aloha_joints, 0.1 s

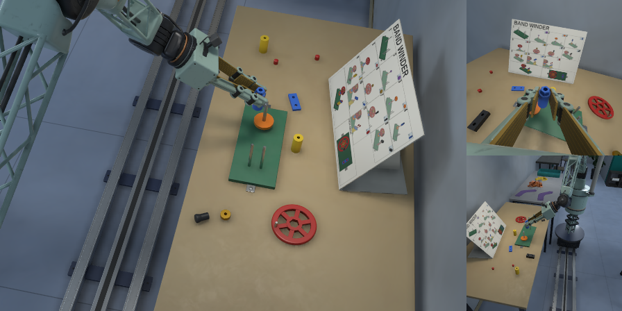R joints -47 52 94 -84 48 -44, 854 523 179, 75 -28 -60, -34 -94 1, 28. Torso joints 157. Base. Camera 336 -405 1331, 27 53 -80, 93 -37 7
[-0.826, 0.913, 1.637, -1.462, 0.846, -0.775, 0.16, 0.157, 0.000, 0.000, 0.000]

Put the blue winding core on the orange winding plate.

[-0.822, 0.962, 1.521, -1.397, 0.896, -0.832, 0.00, 0.157, 0.000, 0.000, 0.000]
